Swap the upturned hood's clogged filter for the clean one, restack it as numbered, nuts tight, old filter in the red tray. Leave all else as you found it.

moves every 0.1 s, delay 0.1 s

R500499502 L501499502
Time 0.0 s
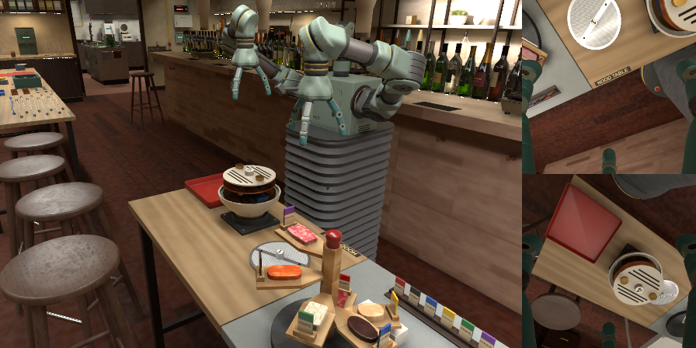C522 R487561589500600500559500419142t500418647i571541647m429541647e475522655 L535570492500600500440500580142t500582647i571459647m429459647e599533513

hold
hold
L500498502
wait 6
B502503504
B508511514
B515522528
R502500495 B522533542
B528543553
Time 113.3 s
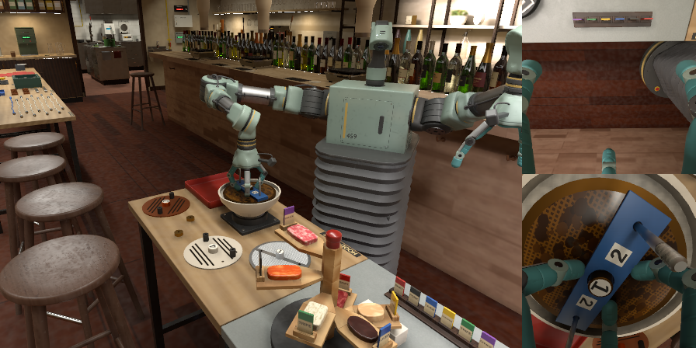C522 R490632534500600500416500445049t500464638i527517638m474517638e458559596 L621570426500600500411500546142t500582647i571459647m429459647e670533472

R500503501t500509497m503495497
R500504501
Ri498494497
Rm502494498
hold
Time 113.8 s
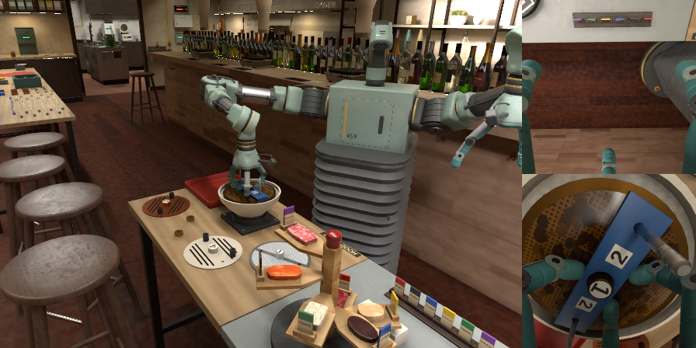C522 R490632534501600501417501445045t500465637i524516636m477516636e458560596 L621570426500600500411500546142t500582647i571459647m429459647e670533472

hold
R500495501t500508498i499493498m501493498
R500486501t500507499i501494499m499494499
R500476501t500504500i505497501m495497501e502486502
R501469501t500501500i507502502m492502502
R501466501t500503499i506501502m493502502
R501466501t500506498i500498500m499499500
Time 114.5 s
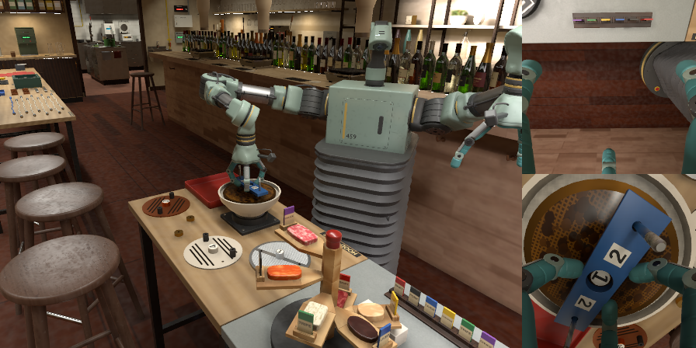C522 R489627534500600500416500445050t500463638i527516636m474516637e459556597 L621570425500600500411500546142t500582647i571459647m429459647e670533472

R501467501t500508496i491495495m509495495
R501468500t500508495i489495494m511494494
R502468500t500499498i501502497m499501497
R505469498t500498499i502501499m498501499
R514472494m497502500
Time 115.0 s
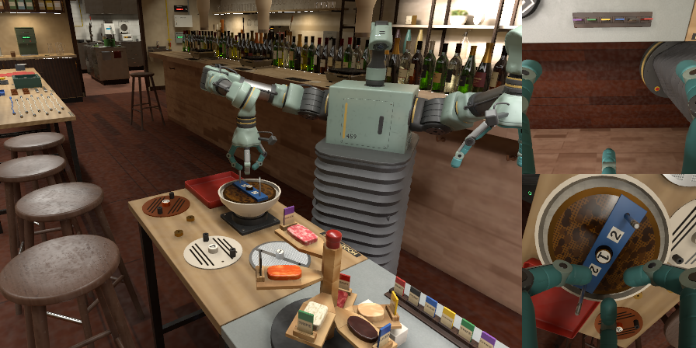C522 R490613534500600500416500445035t500472633i521513632m478512633e460550598 L621570426500600500411500546142t500582647i571459647m429459647e670533472

R516481492t500501499
Rt500499500i497498498m504498498
Rt500502499i493496496m507496496
Ri499500500m501500500
Ri502502501m498502501
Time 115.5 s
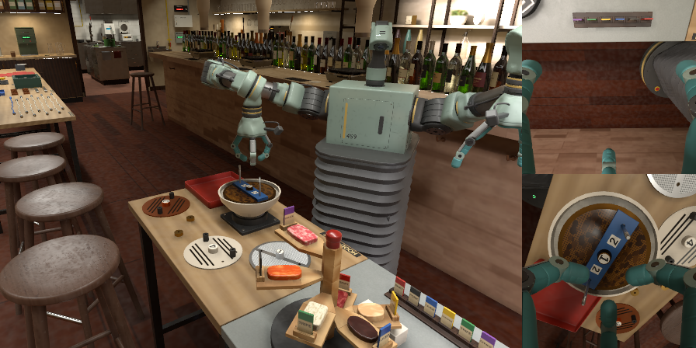C522 R494606532500600500417500445038t500470633i522513631m478513631e461546594 L621570425500600500411500546142t500582647i571459647m429459647e670533472

R497500504t500496502i511506507m489507507
R491501507t500492507i513507510m487507510
R487507509t500489509
R488516508
R493527505
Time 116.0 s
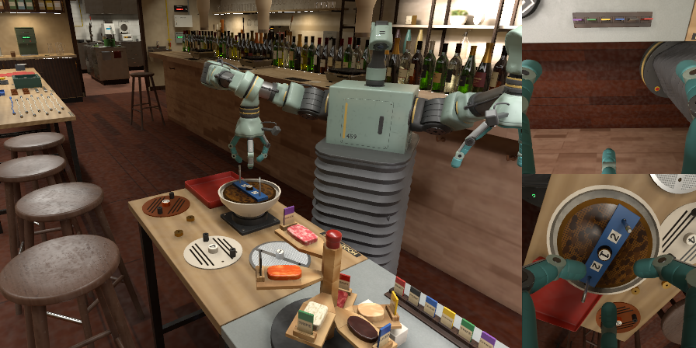C522 R491607533500600500416500445059t500464638i533519640m467519640e461547597 L621570426500600500411500546142t500582647i571459647m429459647e670533472

R497537503t500498502
R500542501t500500501
R500543501t500501500
R501539501t500501499
R501531501t500500499
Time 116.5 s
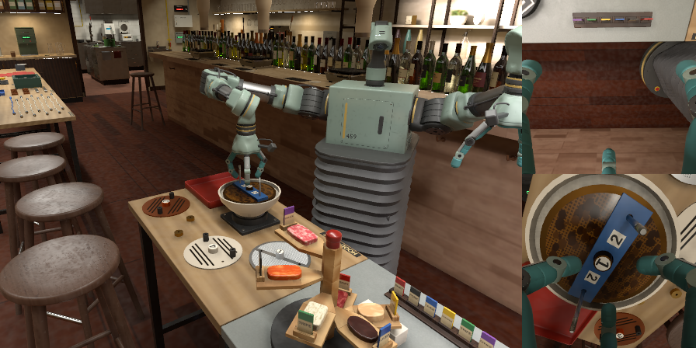C522 R489622534500600501416500445064t500460643i535520641m465520642e459555597 L621570425500600500411500546142t500582647i571459647m429459647e670533472

R501521501499500500500t500499500
hold
hold
hold
R501502501t500502498i496498495m504498495
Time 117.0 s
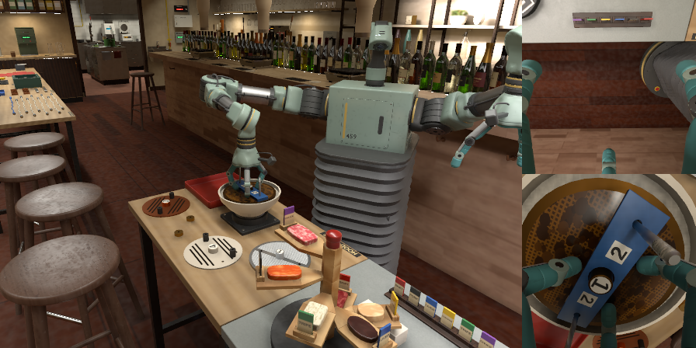C522 R489631534500600500416500445064t500460642i535520641m465520642e458559596 L621570426500600500411500546142t500582647i571459647m429459647e670533472

R501504500t500508494i490494491m510494491
R501505500t500511494i498499500m503499500
R500504500t500505498i495497500m505497500
R500503500t500507499i493496500m507496500
Rt500507499i490493497m509494497
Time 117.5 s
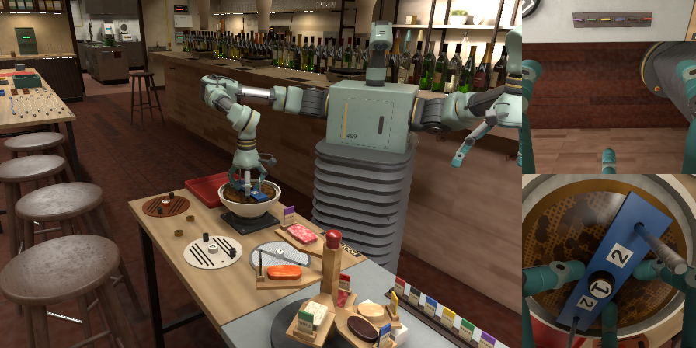C522 R490632534500600500416500445052t500465638i529518638m471517638e458560596 L621570426500600500411500546142t500582647i571459647m429459647e670533472

Rt500508497i492494496
Ri495494496m505494496
R500504501t500508497i496494496
R500504501
Rt500509497i497493496m503494496
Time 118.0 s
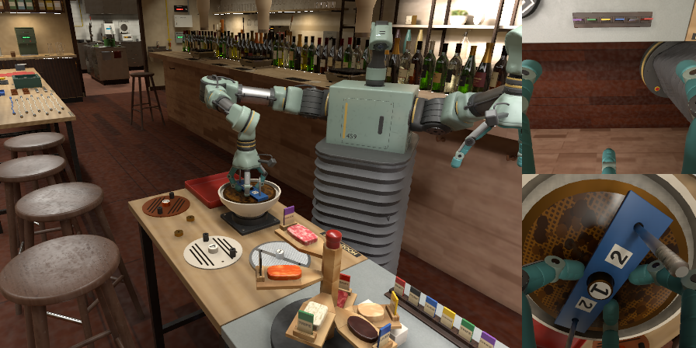C522 R490633534501600500416501445046t500465636i523516636m476516636e458560596 L621570426500600500411500546142t500582647i571459647m429459647e670533472

R500503501t500513494i494491493m506492493
R500503501t500512495i496492494m504492494
Rt500511496i497492495m503493495
Rt500512496i495491495m505491496
Rt500513496i494490495m505491496
hold
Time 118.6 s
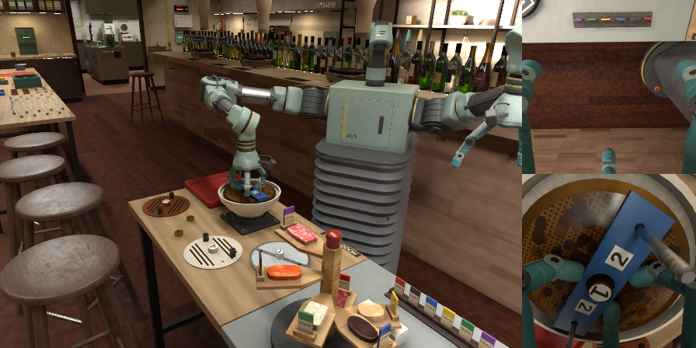C522 R490633534501600500416501445045t500465634i523516633m477516633e458560595 L621570426500600500411500546142t500582647i571459647m429459647e670533472

R500499501
R500493501i495490495
R500484501m505490495
R500475501
R501469501
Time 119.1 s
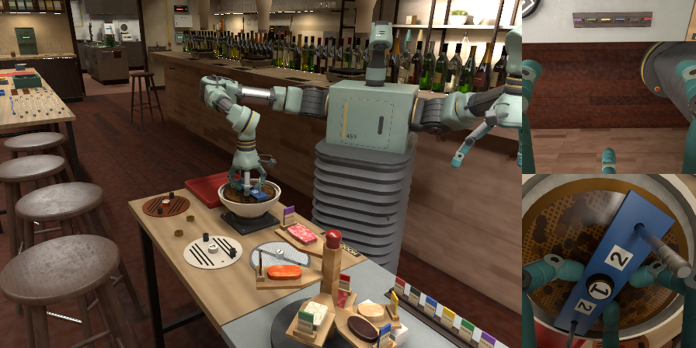C522 R490632534500600500416500445045t500465635i523516632m477516632e458560596 L621570425500600500411500546142t500582647i571459647m429459647e670533472

R501468501i496490496m504490496
R501467501
R501467500
R501467500
R503467500e504482499
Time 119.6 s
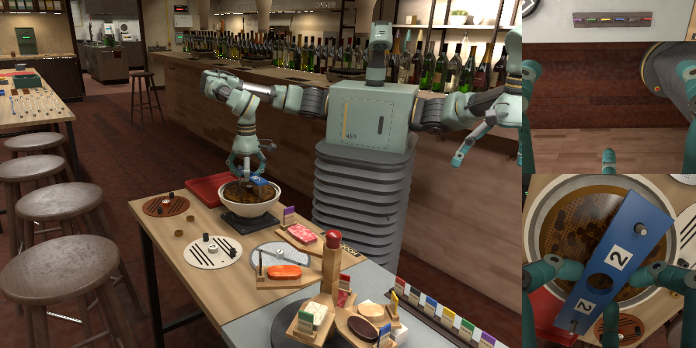C522 R490619534500600500416500445044t500465635i523516632m477516632e459554598 L621570426500600500411500546142t500582647i571459647m429459647e670533472

R506469498e505481495
R516472493
R527478486
R541484478
R550489473
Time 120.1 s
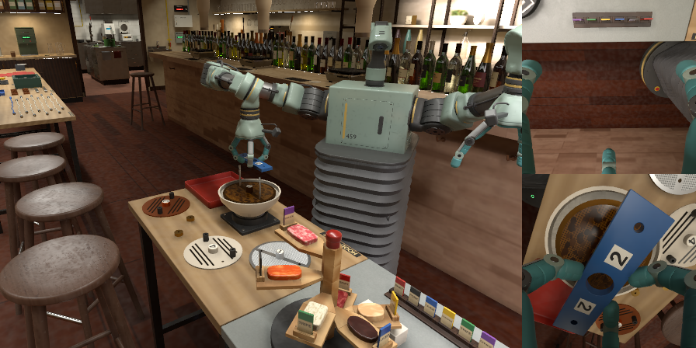C522 R494607532500600500416500445044t500465635i523516632m477516632e461547594 L621570426500600500411500546142t500582647i571459647m429459647e670533472

R557495470500499500500
R559500469
R560507469
R558511470
R553517472
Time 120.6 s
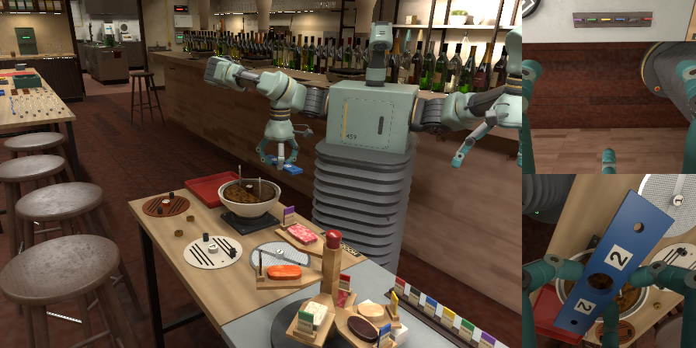C522 R517606519499600500417500445044t500465635i523516632m477516632e468541569 L621570425500600500411500546142t500582647i571459647m429459647e670533472

R546522476500499499500i497490497m503490497
R533529483
R521535490
R509545496
R503555500
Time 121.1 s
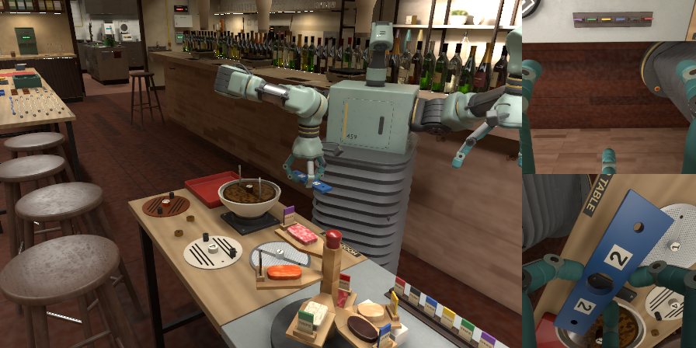C522 R535616509500600501417500444044t500465635i523516632m477516632e478546548 L621570425500600500411500546142t500582647i571459647m429459647e670533472

R500562502
R499564502
R500562502499500500500
R500558502
R500549502
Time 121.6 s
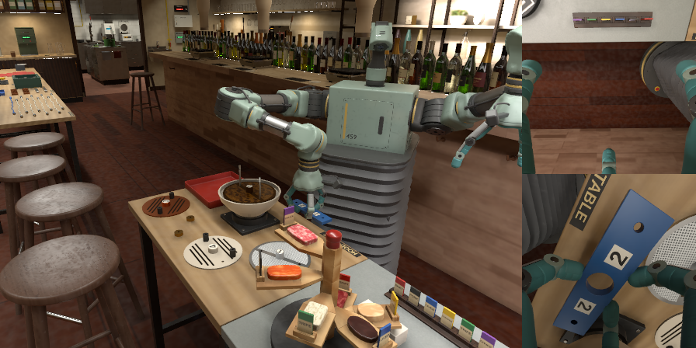C522 R536642509500600501417500444044t500465635i523516632m477516632e478563543 L621570425500600500411500546142t500582647i571459647m429459647e670533472

R500539501
R499527501
R500517501t500511496i498492498m502493498
Rt500504499i499497499m501497499
Rt500499501i501500500m499500500
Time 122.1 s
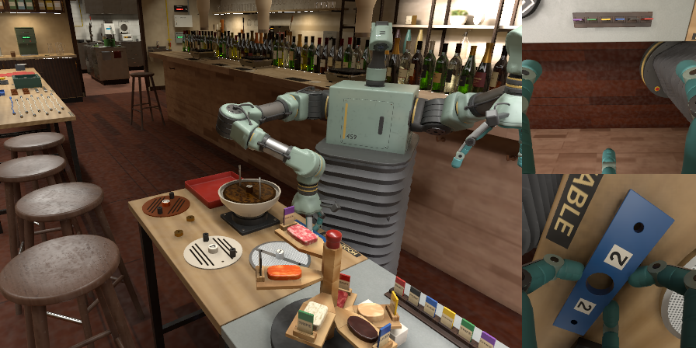C522 R536659509500600500417500444044t500465635i523516632m477516632e479575541 L621570425500600500411500546142t500582647i571459647m429459647e670533472

R500498501t500498503i502501500m498501500
R500496501t500497503i503502500m497502500
R500494501t500495506i504502502m496502502
R500493502t500493508i510504510m490504510
Rt500495506i509503509m491503509
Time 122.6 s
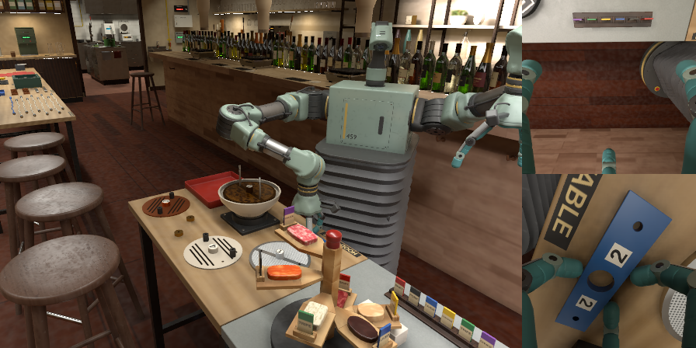C522 R536659509500600500417500444051t500462638i525518633m475518633e479575541 L621570425500600500411500546142t500582647i571459647m429459647e670533472

Rt500500502
Rt500502499i502500502
Rt500503497m499499500
Rt500502497i500499500
Rt500499499
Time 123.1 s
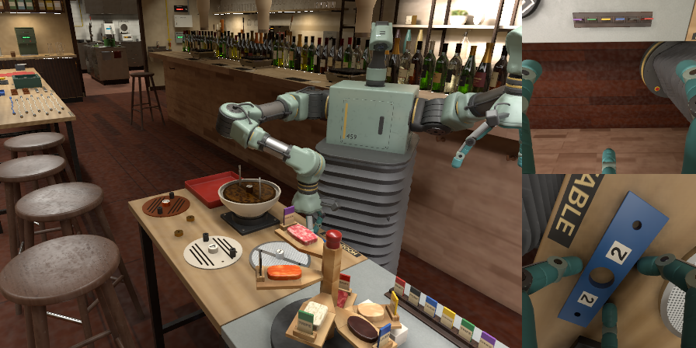C522 R536658509500600500417500444063t500461642i535521642m466521642e479574541 L621570425500600500411500546142t500582647i571459647m429459647e670533472

hold
R500492501
R500481501
R499466501
R499453501
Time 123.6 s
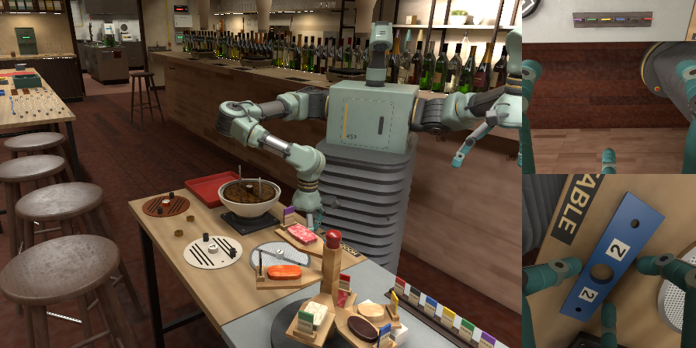C522 R536654509500600500417500444064t500461641i535520642m465520642e478573542 L621570425500600500411500546142t500582647i571459647m429459647e670533472

R500442501
R500435501
R499432503t500504497i493496491m508496491
R495432505t500512491i490494491m511494491
R487436510i490494492m510494492
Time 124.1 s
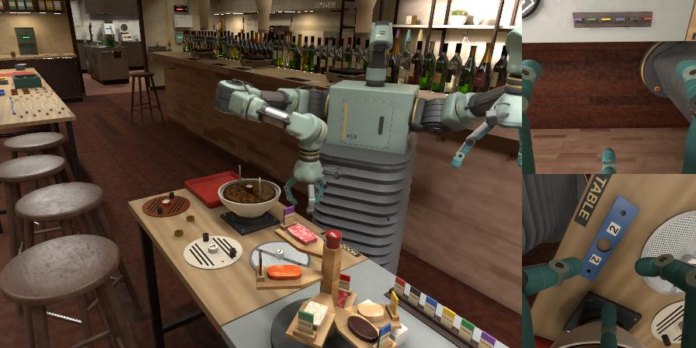C522 R535629509500600499417500444056t500463640i531518638m469518638e478557545 L621570425500600500411500546142t500582647i571459647m429459647e670533472

R476442515500499500500i496497497m503498497
R464450522t500503498i497498499m504498499
R455458528t500502500i497498500
R449468532501499500500t500496503i497499499
R445477535t500497502i494497498m505497498
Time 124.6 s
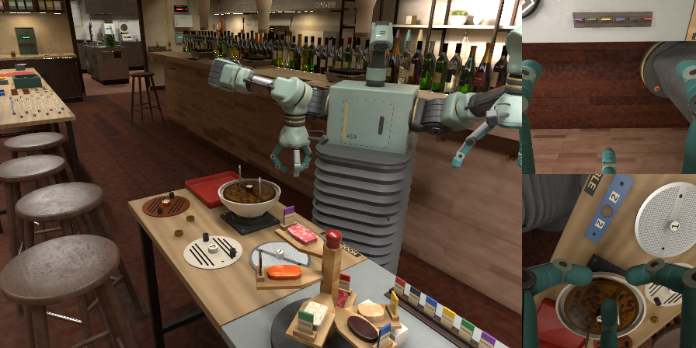C522 R523607516500600499418500443036t500473633i523513633m478513632e472542561 L621570425500600500411500546142t500582647i571459647m429459647e670533472

R443485535t500502499i499500500m501500500
R443493536500499500500
R447500533i502501501m498501501
R454508529500499501500
R466516522
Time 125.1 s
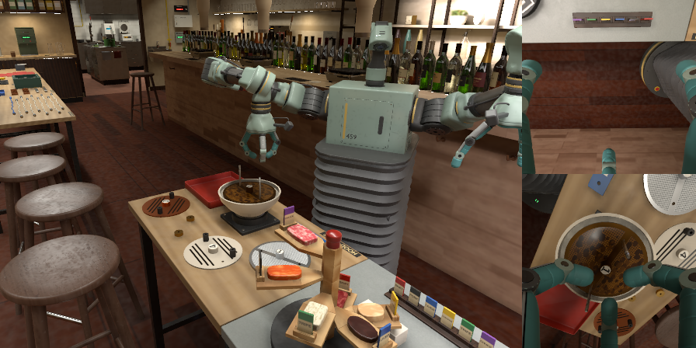C522 R499603531501600499419500442034t500474633i521512633m479513632e463543589 L621570426500600500411500546142t500582647i571459647m429459647e670533472

R479526514
R490535507
R497543502
R500547501e496518493
R501548501
